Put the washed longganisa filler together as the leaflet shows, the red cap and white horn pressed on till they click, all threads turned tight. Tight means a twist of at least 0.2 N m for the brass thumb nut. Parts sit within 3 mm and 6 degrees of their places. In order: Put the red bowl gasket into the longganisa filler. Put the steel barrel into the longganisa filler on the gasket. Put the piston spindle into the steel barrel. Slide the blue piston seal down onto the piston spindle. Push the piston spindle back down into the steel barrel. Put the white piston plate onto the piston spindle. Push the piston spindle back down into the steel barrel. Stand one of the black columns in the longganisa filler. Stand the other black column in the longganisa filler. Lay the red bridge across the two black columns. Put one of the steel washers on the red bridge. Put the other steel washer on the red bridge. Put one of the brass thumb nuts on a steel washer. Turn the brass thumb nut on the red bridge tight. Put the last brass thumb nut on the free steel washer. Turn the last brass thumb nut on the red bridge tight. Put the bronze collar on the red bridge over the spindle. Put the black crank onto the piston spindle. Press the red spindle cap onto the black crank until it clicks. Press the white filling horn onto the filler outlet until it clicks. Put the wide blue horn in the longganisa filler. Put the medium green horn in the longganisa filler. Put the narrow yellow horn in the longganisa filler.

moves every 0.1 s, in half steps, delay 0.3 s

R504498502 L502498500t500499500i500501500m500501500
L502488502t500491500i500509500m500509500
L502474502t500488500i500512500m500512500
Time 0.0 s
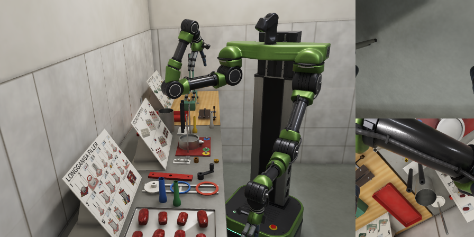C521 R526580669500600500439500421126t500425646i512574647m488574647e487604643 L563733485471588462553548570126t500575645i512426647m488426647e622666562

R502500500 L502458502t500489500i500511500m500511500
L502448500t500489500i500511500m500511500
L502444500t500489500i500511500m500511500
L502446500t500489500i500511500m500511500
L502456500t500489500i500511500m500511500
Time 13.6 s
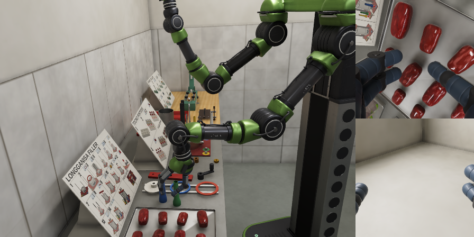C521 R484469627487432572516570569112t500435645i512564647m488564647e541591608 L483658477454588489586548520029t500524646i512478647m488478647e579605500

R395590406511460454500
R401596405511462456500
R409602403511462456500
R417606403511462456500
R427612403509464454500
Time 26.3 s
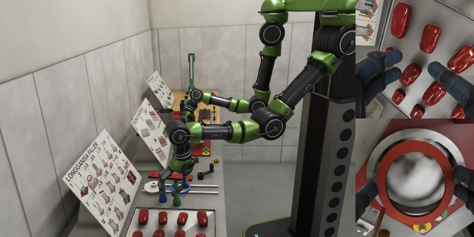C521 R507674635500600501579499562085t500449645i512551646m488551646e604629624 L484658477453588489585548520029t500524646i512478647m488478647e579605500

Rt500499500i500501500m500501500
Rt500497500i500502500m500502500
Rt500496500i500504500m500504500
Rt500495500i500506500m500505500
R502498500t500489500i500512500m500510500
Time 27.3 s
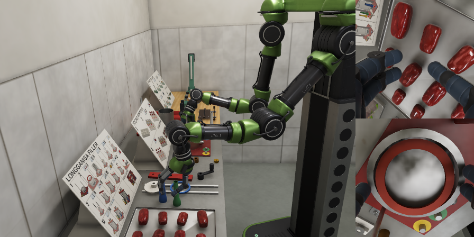C521 R507674635500600500579500562107t500438646i512563647m488561647e604629624 L483658477454588489585548520029t500524646i512478647m488478647e579605500

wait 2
R502496500500482500500
R502492500500464500500
R502490502500444500500
R504490502500434500500
R504490502500432500500
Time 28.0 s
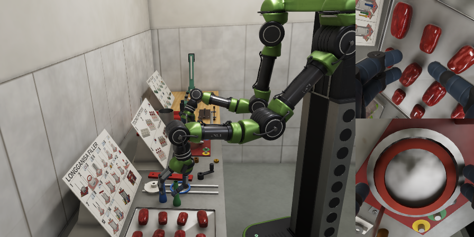C521 R507674635500600500576500565107t500437645i512562647m488561647e604629624 L483658477454588489585548520029t500524646i512478647m488478647e579605500

R502488500498440500500t500504500i500496500m500496500
R502492500498458500500t500512500i500489500m500488500
Rt500512500i500489500m500488500
Rt500512500i500489500m500488500
Rt500512500i500488500m500488500
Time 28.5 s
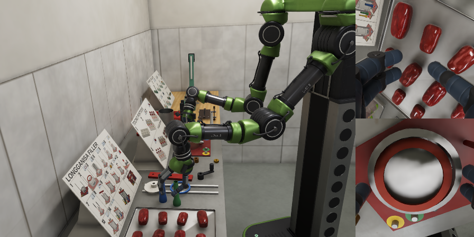C521 R508672635500600500543500590104t500439646i512560647m488560647e598628627 L483658477454588489585548520029t500524646i512478647m488478647e579605500

Rt500512500i500488500m500488500
Rt500512500i500488500m500488500
Rt500512500i500488500m500488500
Rt500512500i500488500m500488500
Rt500503500i500492500m500494500
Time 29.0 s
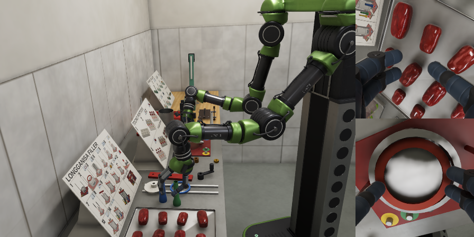C521 R508672635500600500537500593066t500458646i512542647m488541647e597627627 L483658477454588489585548520029t500524646i512478647m488478647e579605500

Rt500504499i500497499
Rt500504500i500497500m500497500
Rt500503500m500498500
Rt500505499i500496499m500496499
Rt500501500i500499500m500499500
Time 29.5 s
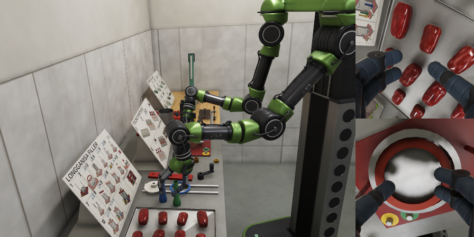C521 R507672635500600500537500593043t500470645i512530646m488530647e597627627 L483658477454588489585548520029t500524646i512478647m488478647e579605500

Rt500504499i500497499m500497499
R502500500t500500501i500499501m500499501
R502508500t500502500i500498500m500498500
R502518500t500499501m500500501
R502524500t500499500
R502526500
R502522502
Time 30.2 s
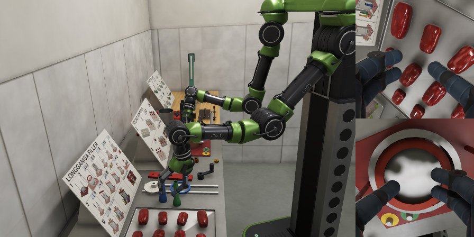C521 R507672635500600500537500593035t500474645i512527647m488526647e597627627 L483658477454588489585548520029t500524646i512478647m488478647e579605500

R500516504
R498508508
R498502508
R498500508
R500498504
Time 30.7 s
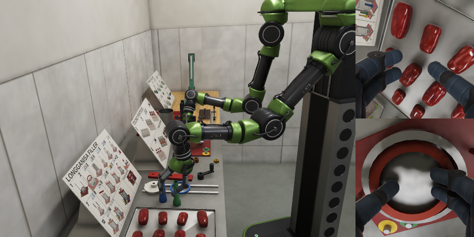C521 R507677635500600500537500593036t500473645i512526646m488526647e597628627 L483658477454588489585548520029t500524646i512478647m488478647e579605500

R502496500
R504490494
R506482492
R506472492
R506466494
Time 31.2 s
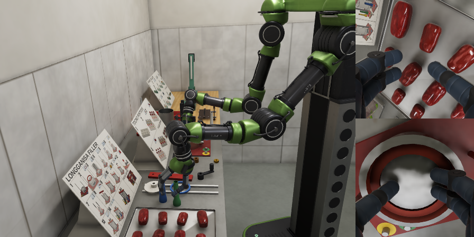C521 R507677636500600500537500593036t500473645i512526646m488526647e596627627 L483658477454588489585548520029t500524646i512478647m488478647e579605499

R504464496
hold
hold
R502494500
hold
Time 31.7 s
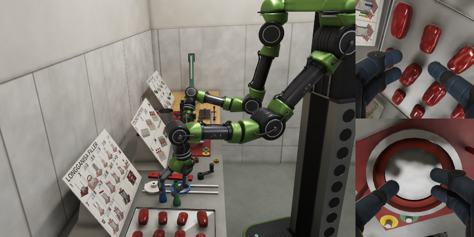C521 R508672635500600500537500593036t500473645i512526646m488526647e597627627 L483658477454588489585548520029t500524646i512478647m488478647e579605500

hold
hold
R502476500
R500454498t500496500i500504500m500504499
R488434494500502500500t500487500i500513500m500513499
R474428488500506500500t500479500i500521500m500520500
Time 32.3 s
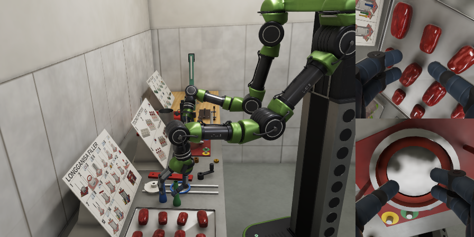C521 R508671635500600500537500593036t500473645i512526646m488526647e597627627 L483658477454588489585548520029t500524646i512478647m488478647e579605500

R450438481500512500500t500474500i500526500m500526500
R430452479500514500500t500473500i500527500m500527500
R414462489500516500500t500479500i500521500m500522500
R408466505500518500500i500514500
R412466525500520500500
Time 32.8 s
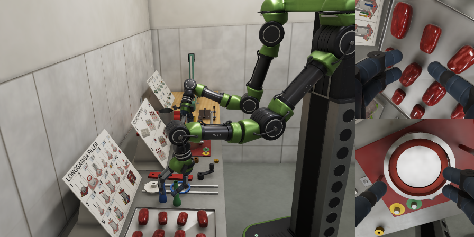C521 R504660634500600500540500592073t500454646i512544647m488544647e592626628 L483658477454588489585548520029t500524646i512478647m488478647e579605500

R421466545500520500500
R433466565500520500500
R447466577500518502500
R459468587500518502500
R469470594502518502500
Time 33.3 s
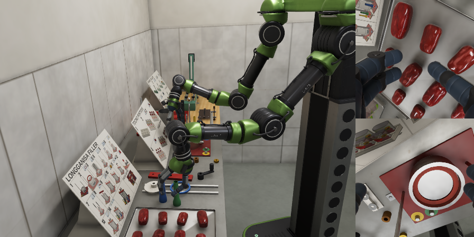C521 R487654635501600500551500586116t500433646i512566647m488566647e577621631 L483658477454588489586548520029t500524646i512478647m488478647e579605500

R475472598502516500500
R481474598502516500500
R486474600500514500500
R490476600500514500500
R494476600500514500500
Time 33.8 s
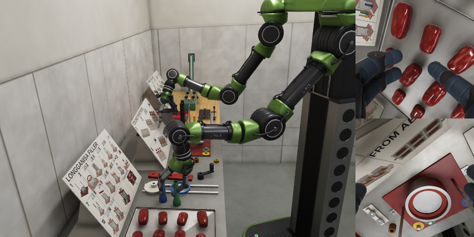C521 R478648652501600500561500579116t500433646i512566647m488566647e567615638 L483658477454588489585548520029t500524646i512478647m488478647e579605500

R496478600502514502500
R498478602502516502500
R500480602502516500500
R500480602502516500500
R498482600502516500500
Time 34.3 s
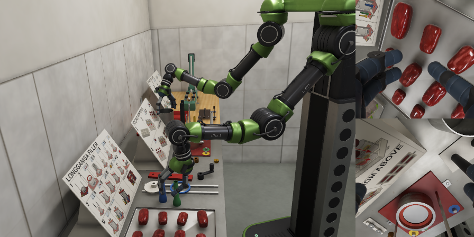C521 R475644672501600499568500573116t500433646i512566647m488566647e562609648 L483658477454588489585548520029t500524646i512478647m488478647e579605500

R495488596500520500500
R493496590500522500500
R491512566500520500500
R493528540502514502500
R498528516502508502500
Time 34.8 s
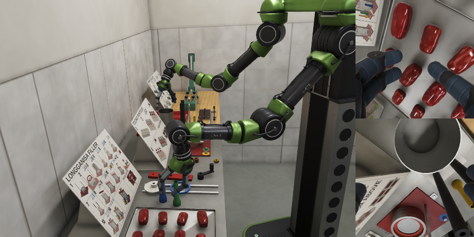C521 R474641694501600500577499563116t500433646i512566647m488566647e558600660 L483658477454588489585548520029t500524646i512478647m488478647e579605500

hold
hold
hold
hold
hold
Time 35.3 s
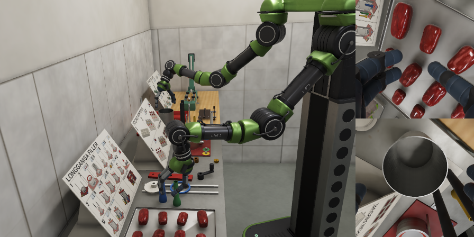C521 R472645701500600500582500557116t500433646i512566647m488566647e558598662 L483658477454588489586548520029t500524646i512478647m488478647e579605499

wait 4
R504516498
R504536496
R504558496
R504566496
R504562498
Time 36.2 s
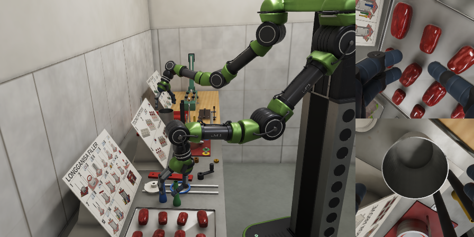C521 R472646701500600500582500557116t500433646i512566647m488566647e558598662 L483658477454588489585548520029t500524646i512478647m488478647e579605500

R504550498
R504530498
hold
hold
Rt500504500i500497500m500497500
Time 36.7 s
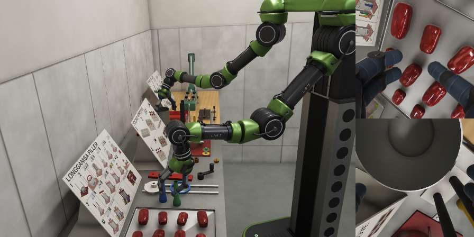C521 R472658700500600500582500557116t500433646i512566647m488566647e558599661 L483658477454588489586548520029t500524646i512478647m488478647e579605500

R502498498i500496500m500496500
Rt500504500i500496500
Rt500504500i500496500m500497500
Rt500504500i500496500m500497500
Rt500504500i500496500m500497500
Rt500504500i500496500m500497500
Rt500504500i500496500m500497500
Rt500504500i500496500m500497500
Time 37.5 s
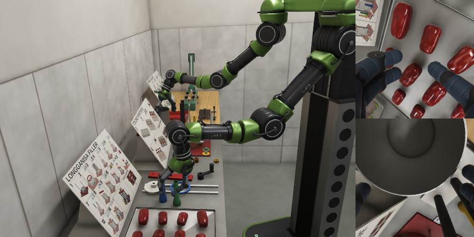C521 R473659700500600500582500557103t500440646i512560647m488560647e558599661 L483658477454588489586548520029t500524646i512478647m488478647e579605500

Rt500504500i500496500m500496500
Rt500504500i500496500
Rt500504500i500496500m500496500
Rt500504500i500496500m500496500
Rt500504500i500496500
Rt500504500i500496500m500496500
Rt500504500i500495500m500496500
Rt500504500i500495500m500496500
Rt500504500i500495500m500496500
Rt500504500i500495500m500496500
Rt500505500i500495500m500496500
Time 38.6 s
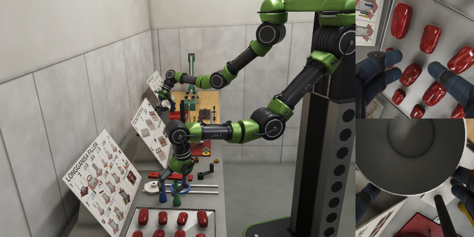C521 R473659700500600500582500557079t500452646i512547647m488549647e558599661 L483658477454588489586548520029t500524646i512478647m488478647e579605500

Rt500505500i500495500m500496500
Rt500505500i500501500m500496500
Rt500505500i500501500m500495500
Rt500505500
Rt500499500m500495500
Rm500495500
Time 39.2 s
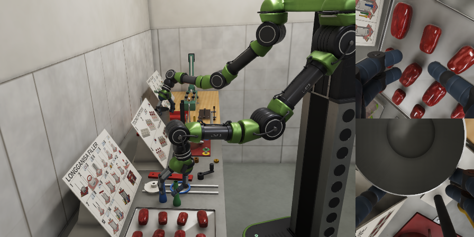C521 R473659700500600500582500557066t500460646i512543647m488543647e558599661 L483658477454588489585548520029t500524646i512478647m488478647e579605500

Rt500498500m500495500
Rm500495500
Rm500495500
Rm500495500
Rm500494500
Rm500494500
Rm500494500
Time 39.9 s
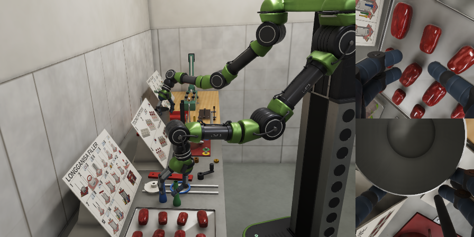C521 R473659700500600500582500557062t500460646i512544647m488534647e558599661 L483658477454588489585548520029t500524646i512478647m488478647e579605500

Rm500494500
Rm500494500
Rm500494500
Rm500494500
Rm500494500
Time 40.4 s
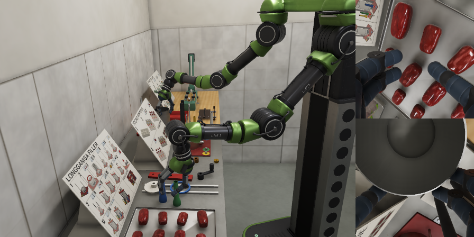C521 R473659700500600500582500557058t500460646i512544647m488526647e558599661 L483658477454588489586548520029t500524646i512478647m488478647e579605500

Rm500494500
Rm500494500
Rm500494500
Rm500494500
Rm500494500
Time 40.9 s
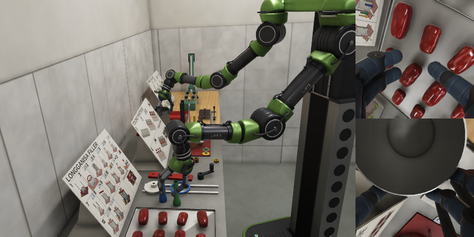C521 R473659700500600500582500557054t500460646i512544647m488518647e558599661 L483658477454588489586548520029t500524646i512478647m488478647e579605500

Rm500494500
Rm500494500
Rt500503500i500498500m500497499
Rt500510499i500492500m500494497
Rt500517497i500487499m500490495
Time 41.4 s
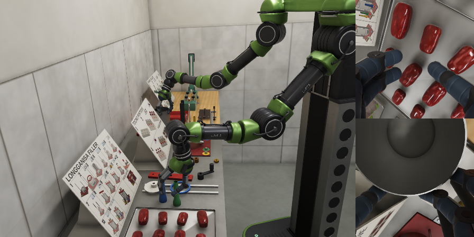C521 R473659700500600500582500557049t500460646i512544647m488509647e558599661 L483658477454588489586548520029t500524646i512478647m488478647e579605500

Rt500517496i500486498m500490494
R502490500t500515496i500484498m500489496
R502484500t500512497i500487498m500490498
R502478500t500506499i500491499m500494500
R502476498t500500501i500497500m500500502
